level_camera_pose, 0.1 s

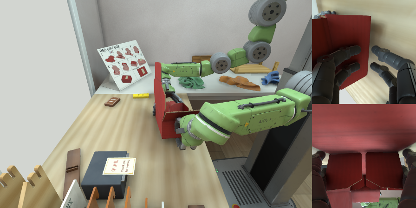R 65 451 682, 10 61 -79, 99 -1 12, 126, tips 18 -78 145, 18 78 145, -18 79 144, -18 -80 143. L 93 389 439, -12 72 68, 8 69 -72, 18, tips 19 21 146, 18 -13 144, -18 -15 145, -18 21 147. Base. Camera 1258, 0 51 86, 100 1 0
R516613421510561421599499512126t500500500i500500500m500500500r500500500 L523597360488572568508569428018t500500500i500500500m500500500r500500500 B500500500

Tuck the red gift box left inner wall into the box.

R516613418510561422599499512126i500501500m500470509r500532509 L522599363484587547510549413030i500487504m500489503
